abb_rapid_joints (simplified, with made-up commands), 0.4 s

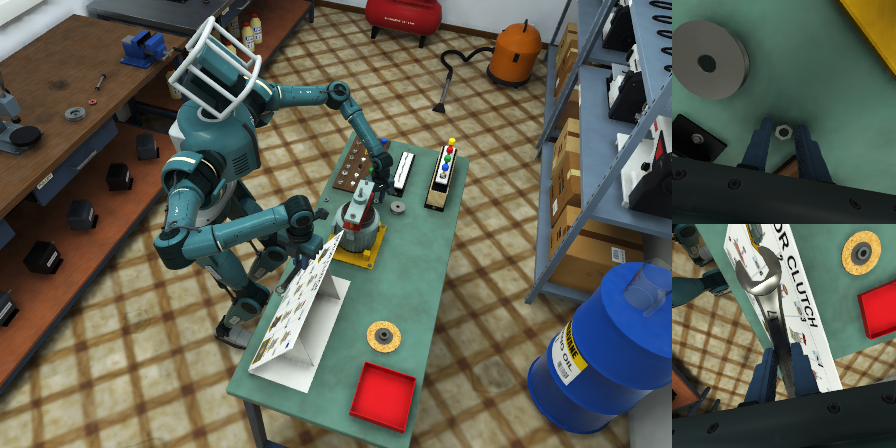R joints 128 64 -111 100 -72 100 -43, 430 -346 1101, 0 0 -100, 98 -20 0, 17. L joints 84 37 -116 73 -85 61 -26, 530 264 772, -1 0 -100, -88 -47 1, 27. Torso joints 385. Base. Camera 699 -1060 2150, -16 63 -76, 96 29 4
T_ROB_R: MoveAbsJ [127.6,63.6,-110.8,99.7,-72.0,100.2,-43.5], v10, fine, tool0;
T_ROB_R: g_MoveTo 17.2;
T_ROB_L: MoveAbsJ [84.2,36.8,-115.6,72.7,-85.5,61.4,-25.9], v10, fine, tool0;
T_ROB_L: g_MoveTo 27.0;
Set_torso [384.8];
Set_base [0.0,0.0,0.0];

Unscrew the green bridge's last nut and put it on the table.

T_ROB_R: MoveAbsJ [127.7,63.6,-110.8,99.7,-72.0,100.3,-43.5], v10, fine, tool0;
T_ROB_R: g_MoveTo 0.0;
T_ROB_L: MoveAbsJ [85.5,37.5,-115.4,74.0,-85.4,62.5,-25.5], v30, fine, tool0;
T_ROB_L: g_MoveTo 27.1;
